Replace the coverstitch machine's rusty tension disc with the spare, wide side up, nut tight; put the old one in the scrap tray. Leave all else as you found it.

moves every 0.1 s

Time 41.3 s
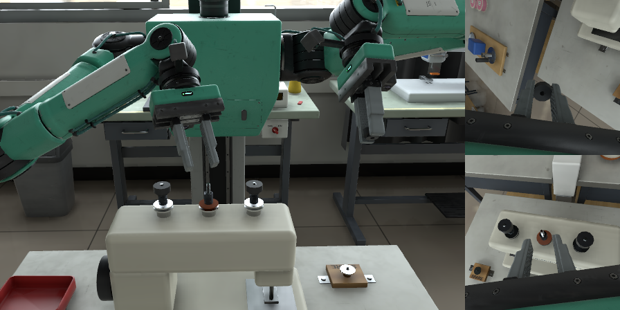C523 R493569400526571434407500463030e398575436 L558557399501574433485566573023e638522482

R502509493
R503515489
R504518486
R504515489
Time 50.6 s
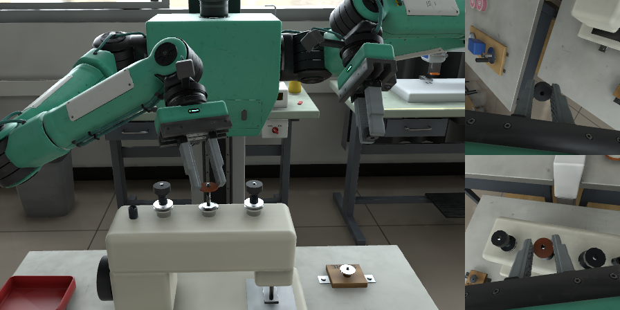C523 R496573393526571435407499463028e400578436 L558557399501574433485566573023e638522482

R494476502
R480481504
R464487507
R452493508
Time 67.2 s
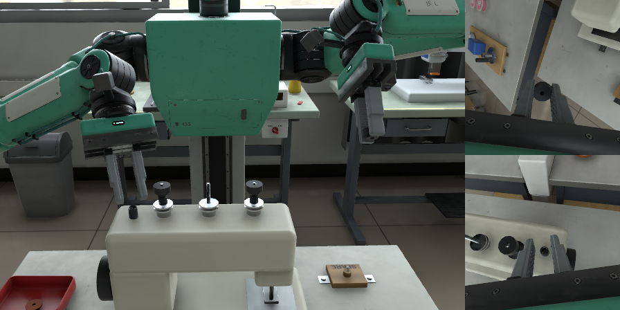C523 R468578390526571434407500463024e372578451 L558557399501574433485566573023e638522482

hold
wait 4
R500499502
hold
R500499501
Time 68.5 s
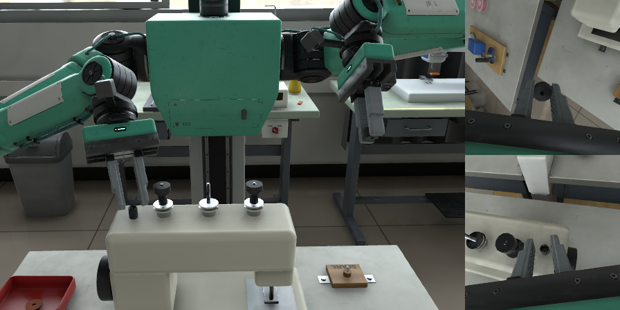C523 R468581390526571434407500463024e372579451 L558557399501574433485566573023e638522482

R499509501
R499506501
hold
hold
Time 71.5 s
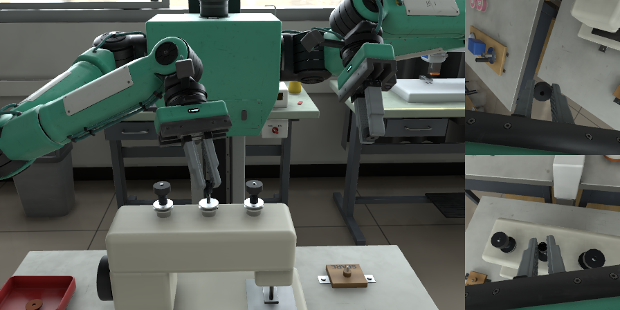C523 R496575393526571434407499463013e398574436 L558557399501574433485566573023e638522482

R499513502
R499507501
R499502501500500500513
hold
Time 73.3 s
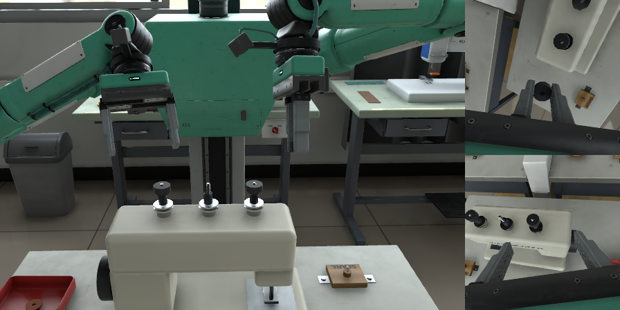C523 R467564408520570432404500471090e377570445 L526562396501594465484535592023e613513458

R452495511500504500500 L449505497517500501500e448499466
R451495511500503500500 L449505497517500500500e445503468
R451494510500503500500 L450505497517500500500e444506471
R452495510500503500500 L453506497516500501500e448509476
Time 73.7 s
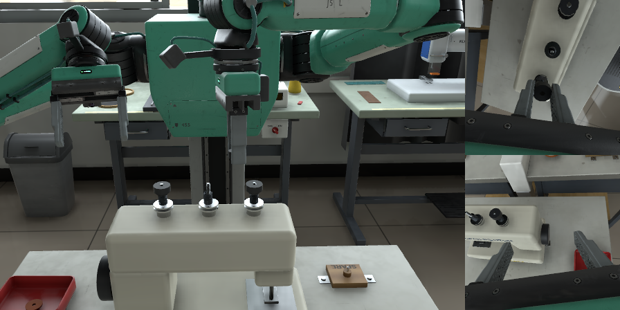C523 R445562412517570431403500476090e358569460 L504564394501600491484508598023e589513444

R456495510500503501500 L466510498511500501500
R462495509500503501500 L479515499506500501500
R475496507500502500500 L492515500
R486497504 L499513501
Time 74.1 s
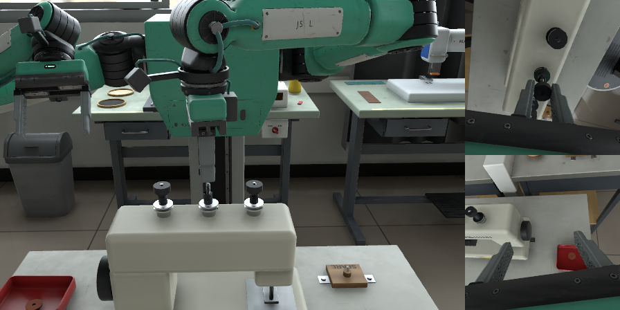C523 R430561415514570430402500479090e345566477 L495571394500600500484500599023e578518439

R494498502 L501507501
L501502501
hold
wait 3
R502499501 L502499501
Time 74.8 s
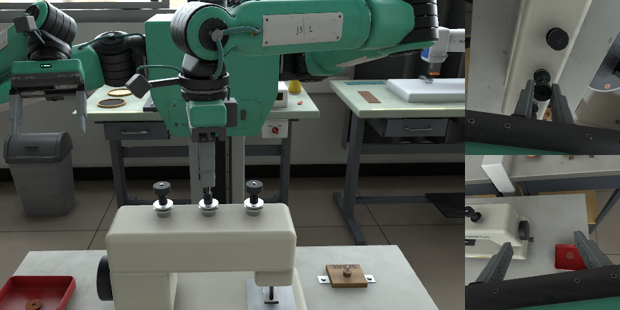C523 R429561415514571431402500480090e344565479 L495572394499600500484500599023e578519438

L503499501
R502499501
hold
hold
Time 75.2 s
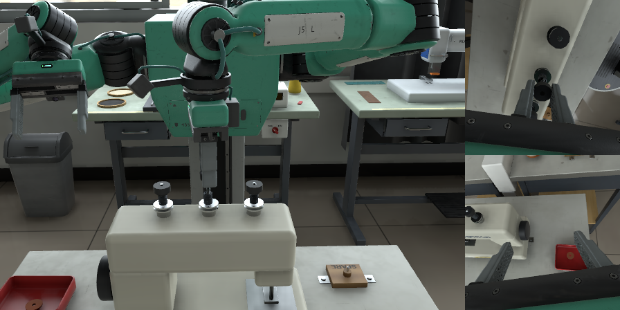C523 R430561415514571431402500480090e344566479 L495572394499600500484500599023e578519439

L501502501
L501504501
L501506501
L501508501
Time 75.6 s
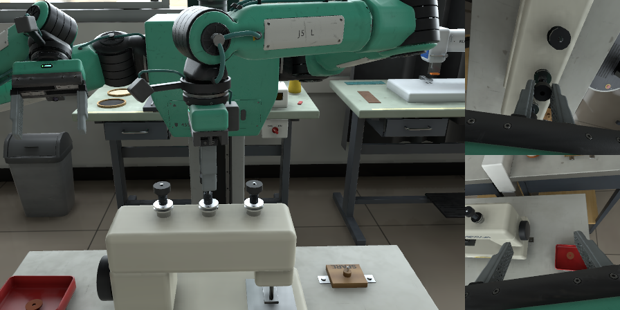C523 R430561415514571431402500480090e344566479 L495574394499600500484500599023e578520438

L501508502
L501506502
L502503501
L502502502501504500500
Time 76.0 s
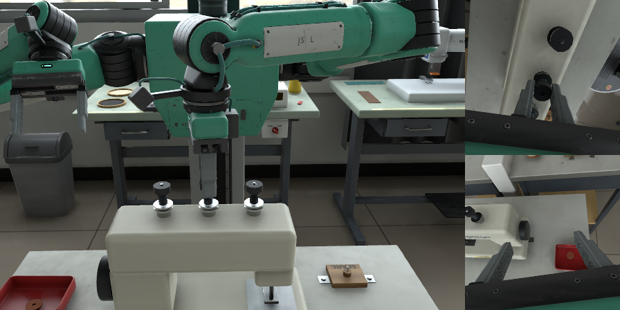C523 R430561415514570431402500480090e344566479 L495576394499600500484500599023e578521438

L502502502501523500500
L502502502500543499500e498506498
L502502502500553499500
L502502502500555500500
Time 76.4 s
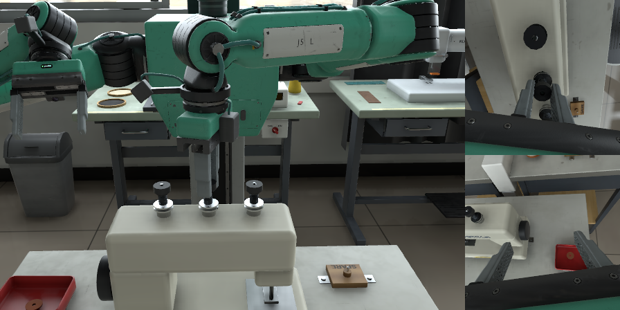C523 R429561415514571431402500480090e344566479 L495576394500600500537500593023e579523437

L502502501500555500500e497510496
L502502501500554499500
L502502501500554499500
L502502501500554499500e498510497
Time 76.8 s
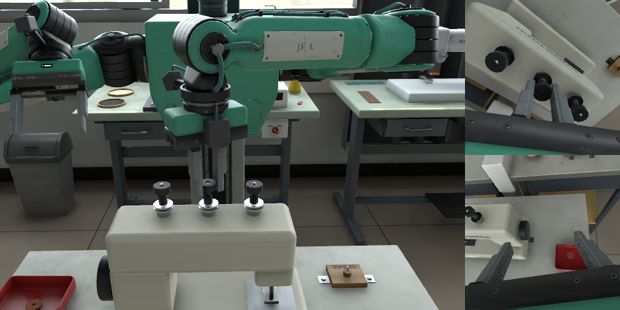C523 R430561415514570430402500480090e344566479 L495576394500600500593500536023e579527436

L502502501500555499500
L501502501500554499500e497506498
L501502501500554499500
L501502501500555499500
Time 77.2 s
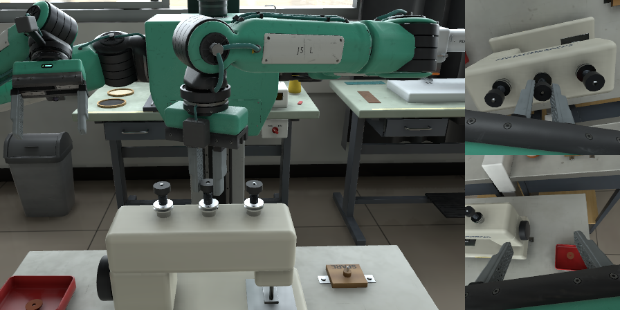C523 R430561415514571431402500480090e344566479 L495576394500600500590500456023e579530436

L501502501500554499500e499506499
L501502501500554500500
L501502501499555500500
L501502501499554500500e500506499
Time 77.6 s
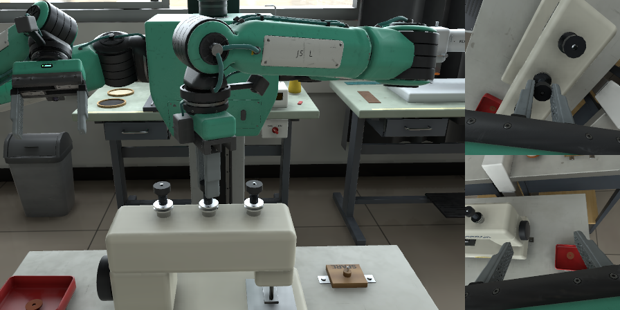C523 R430561415514571431402500480090e344566479 L495576394500600500530500404023e579533435

L501502501500554500500
L501502501499555500500
L501502501499555500500e499504499
L501502501500554500500
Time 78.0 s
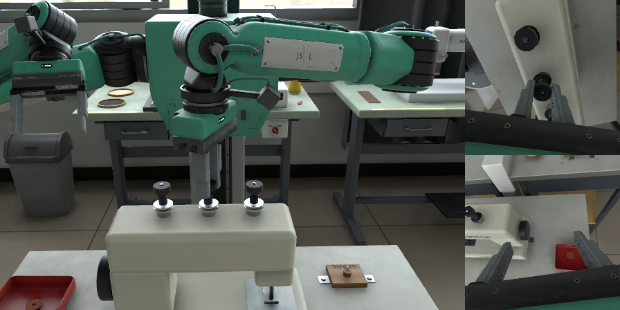C523 R430561415514570431402500480090e344566479 L495576394500600500450500413023e578534435

L501502501500554500500
L501502501500555500500e499506499
L501502501500554500500
L501502502499554500500
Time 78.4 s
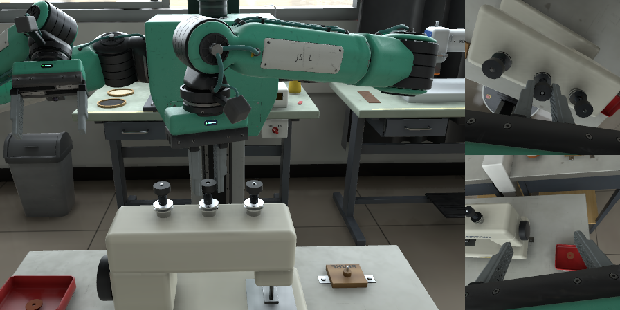C523 R430561415514570431402500480090e344566479 L495576394500600500403500477023e578536435

L501502502500555500500e499505499
L501502502500554500500
L501502502500554500500
L501502502500551500500e498503499
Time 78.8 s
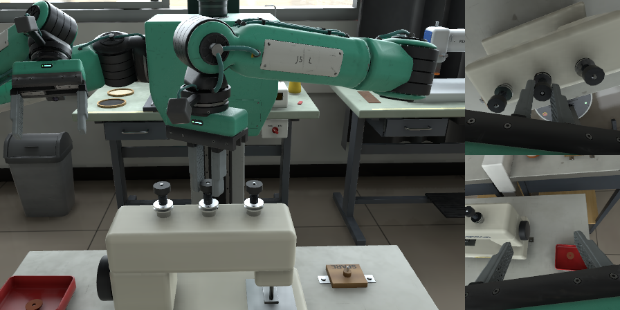C523 R430561415514571431402500480090e344566479 L495576394500600500417500555023e578538434

L501502502500532500500
L501502501500512500500
hold
hold
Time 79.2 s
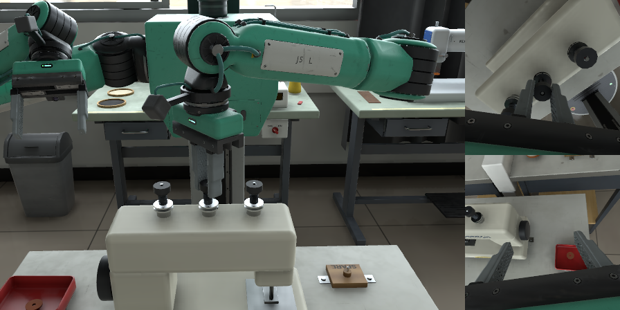C523 R430561415514570431402500480090e344566479 L495576394499600500436500577023e578538434

L501502501500500500510
hold
hold
hold
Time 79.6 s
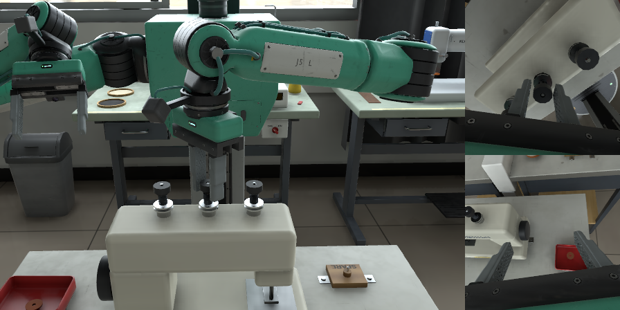C523 R430561415514571431402500480090e344566479 L495577393499600500436500577033e578538434

L501498502500496500500
L501498502500477500500
L501499501500457500500
L501499501500448500500e499497500
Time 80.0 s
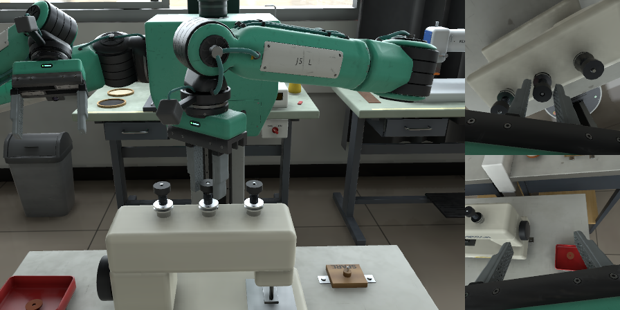C523 R430561415514570431402500480090e344566479 L495577394500600500414500551033e578538434

L501499501500447500500
L501499502499447500500
L501500502500446500500e498496500
L501499501500446500500
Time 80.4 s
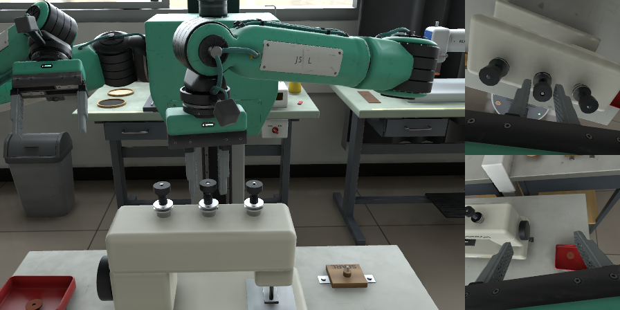C523 R430561415514571431402500480090e344566479 L495577394500600500404500472033e579536434

L501498501500446500500
L501499501500446500500e498497500
L502499501500446500500
L502499501500446500500
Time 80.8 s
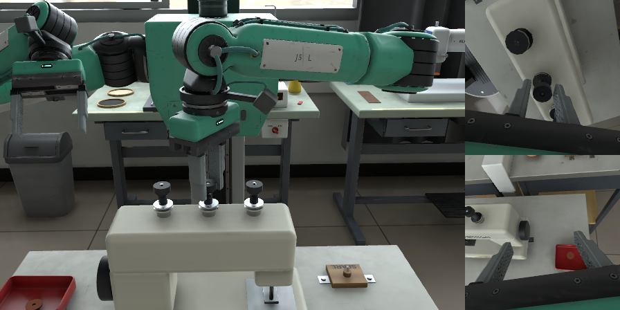C523 R430561415514571431402500480090e344566479 L496577394500600500455500410033e578535435

L501499501500446500500e500496501
L501499501500447500500
L501498502499446500500e499493501
L501499502499446500500
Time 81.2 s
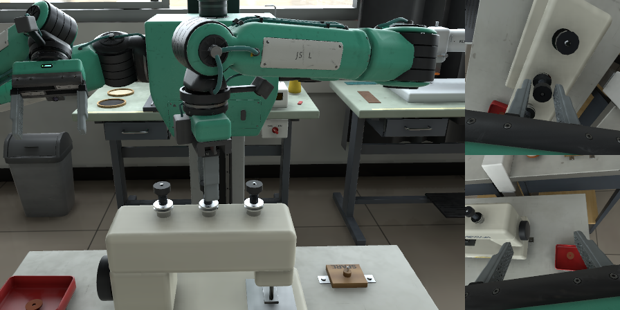C523 R430561415514571431402500480090e344566479 L496577394501600500536500407033e579532435

L501499501500446500500
L501499501500446501500e498496500
L501499501500447501500
L501499501500446500500e499495501
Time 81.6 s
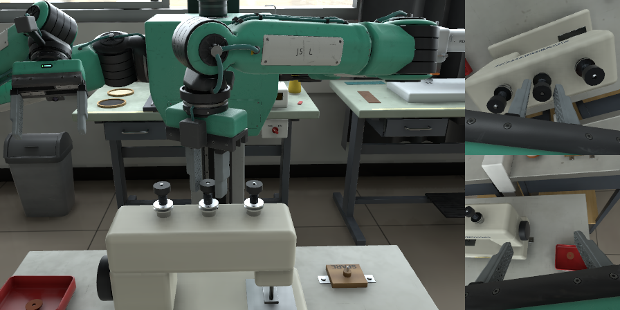C523 R430561415514571431402500480090e344566479 L496577394500600500593500462033e579530436

L501499501500446500500
L501498501500446500500e500493502
L501499501500446500500
L501499501500446500500
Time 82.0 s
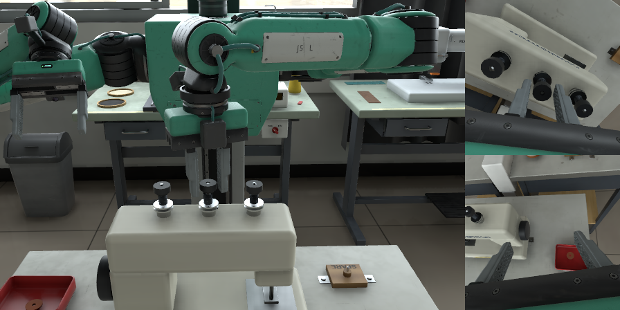C523 R430561415514571431402500480090e344566479 L496577394500600501591499542033e578527436

L501499502500446500500e499493502
L501499501499446500500
L501499501499447500500
L501499502500447501500e499491502
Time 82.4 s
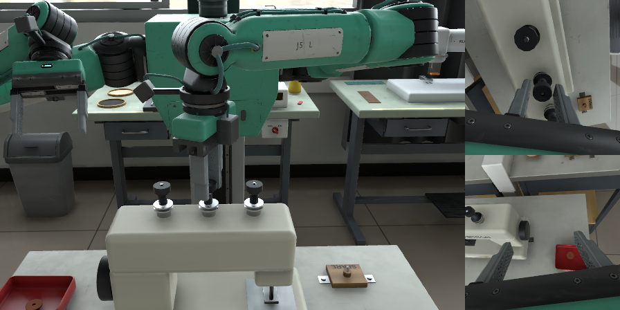C523 R430561415514570431402500480090e344566479 L495577394500600500531500595033e578524437

L501498501500450501500
L501498501500469500500
L501499501500489500500
hold
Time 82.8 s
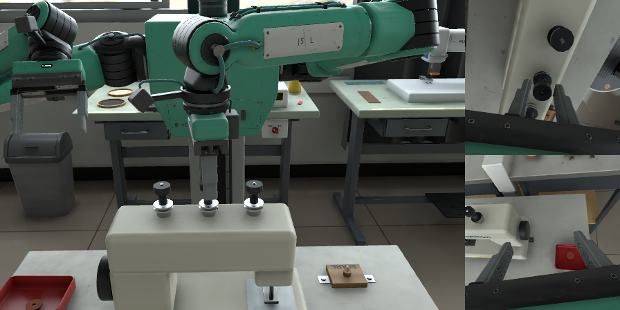C523 R430561415514571431402500480090e344566479 L495576394500600501483499598033e578521438

L501499501499500500479
hold
hold
hold
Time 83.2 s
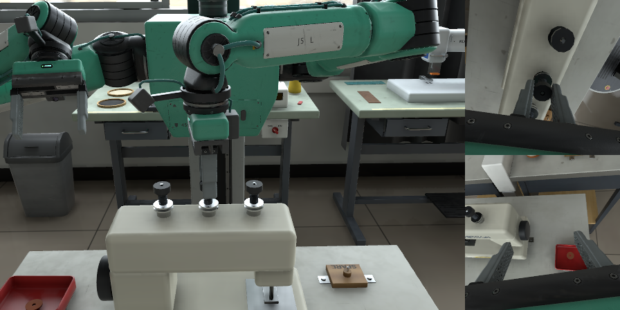C523 R430561415514571431402500480090e344566479 L495576394500600500482500598025e578521438

L501499502500504500500
L501499502500523500500
L501499502500544500500
L501499502500552500500e499509497
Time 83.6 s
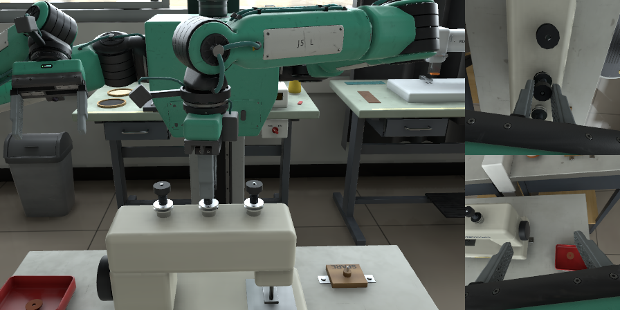C523 R430561415514571431402500480090e344566479 L495576394500600500517500599025e578523437

L501499502500554500500
L501499502500554500500
L501499502500553500500e497508497
L501499502500553500500
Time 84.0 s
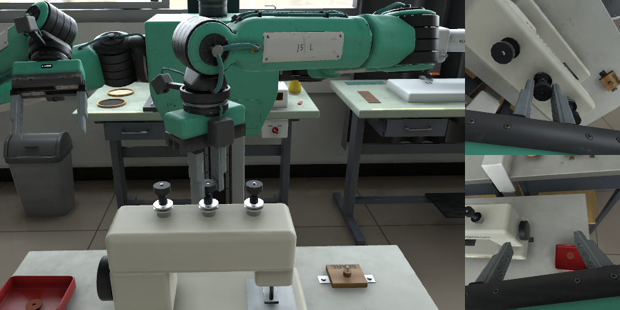C523 R430561415514571431402500480090e344566479 L495577394500600500583500555025e579527436

L501499502500554500500e498507498
L501499502500554500500
L501499502500554500500
L501499502500555500500e498506498
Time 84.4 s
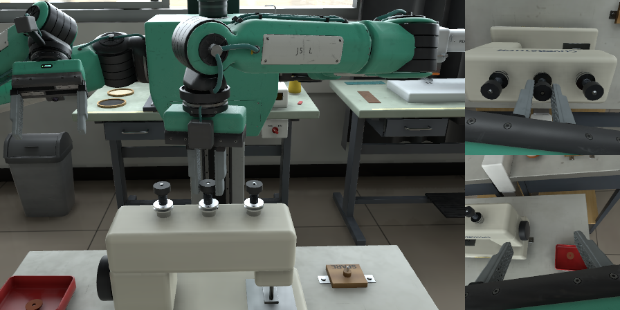C523 R430561415514571431402500480090e344566479 L495577394500600500597500476025e579530436

L501499502500554500500
L501499502500554500500
L501499502500554500500e498506498
L501499502500553500500
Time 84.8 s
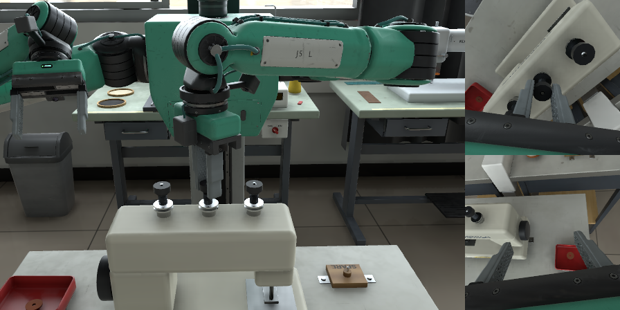C523 R430561415514571431402500480090e344566479 L495577394500600500548500412025e579532435

L501499501500554500500
L501499501500554499500e498505499
L501499501500554500500
L501499501500554500500e498503499
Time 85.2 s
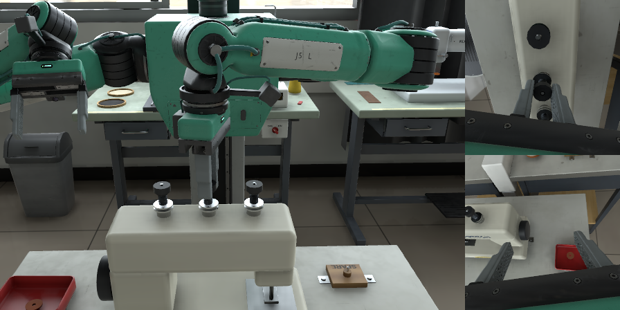C523 R430561415514571431402500480090e344566479 L495577394500600500469500405025e579534435

L501499501500554500500
L501499501500554500500
L501499501500553500500e498503499
L501499501500554499500
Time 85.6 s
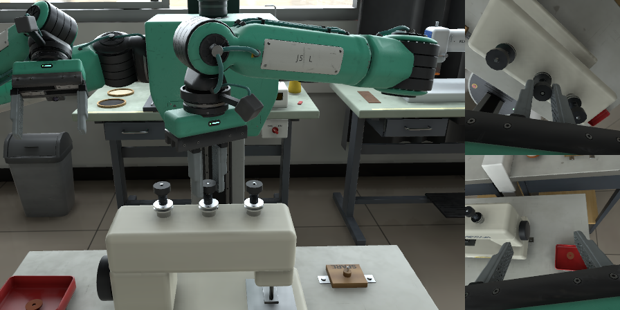C523 R430561415514571431402500480090e344566479 L495577394500600500409499458025e579536435

L501499501500554499500
L501499501500554500500
L501499501500554500500e498502499
L501499501500554500500
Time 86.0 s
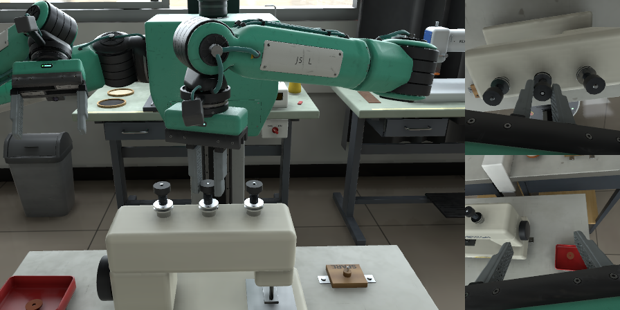C523 R430561415514571431402500480090e344566479 L495577394500600500408500538025e578538434

L501499501500550500500
L501499501500530500500
L501499501500511500500
hold
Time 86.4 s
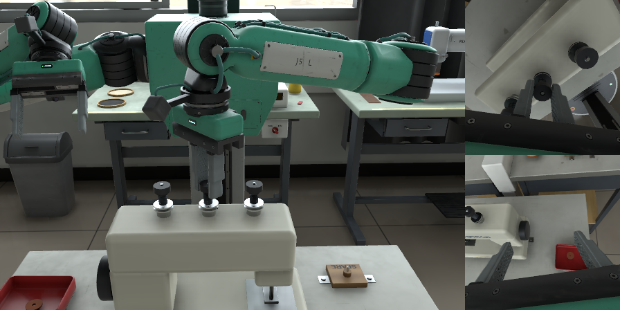C523 R430561415514571431402500480090e344566479 L495577394500600500436500577025e578539434

hold
L501499501500500500510
L501499501500500500508
hold
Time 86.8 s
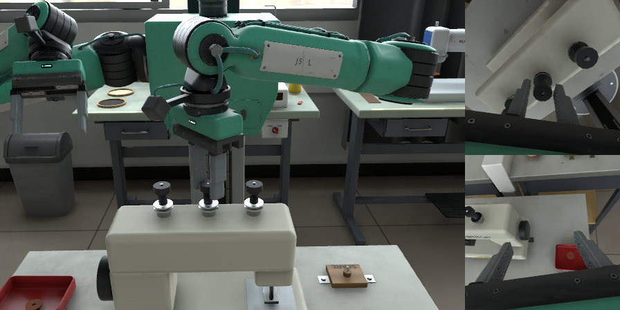C523 R430561415514571431402500480090e344566479 L495577394500600500436500577033e578539434

hold
L501499502500496500500
L501499501500477500500e501497501
L501499501500457500500
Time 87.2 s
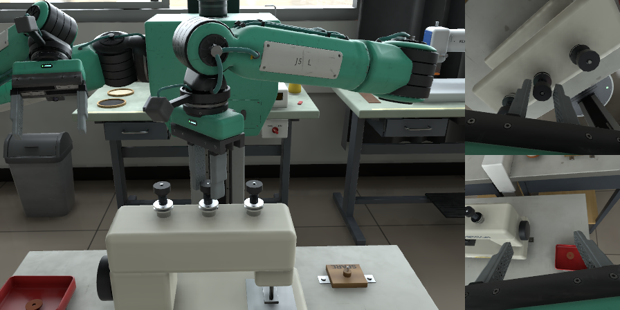C523 R430561415514571431402500480090e344566479 L495577394500600500425500567033e578538434

L501499501500448500500
L501499501499446500500e500496501
L501499501499446500500
L501499502500446501500
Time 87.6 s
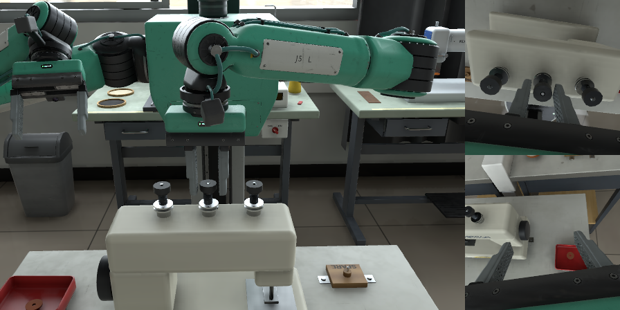C523 R430561415514571431402500480090e344566479 L496577393500600499400500492033e578537434

L501499502500446501500e499497500
L501499501500447500500
L501499501500447500500
R501499501 L501499501500446500500e498496500
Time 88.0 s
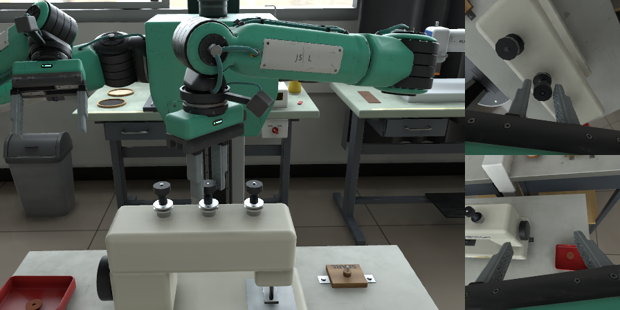C523 R430561415514570431402500480090e344566479 L495577394500600500438500422033e578536435

L501499501500446500500
L501498501500447500500
L501499502500446500500e499494501
L501499502500446500500
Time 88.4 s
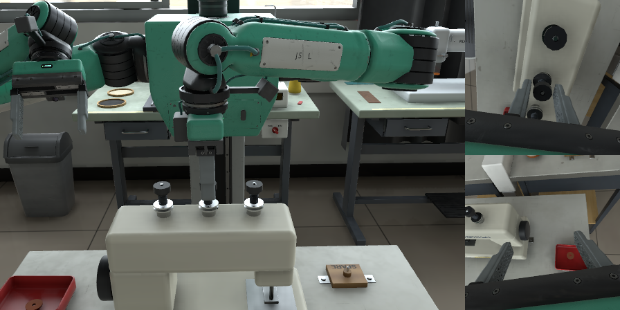C523 R430561415514571431402500480090e344566479 L495577394501600500516500401033e578533435

L501499501500446500500
L501499501500446500500e498497500
L501499501499447500500
L501499501499446500500e499494501
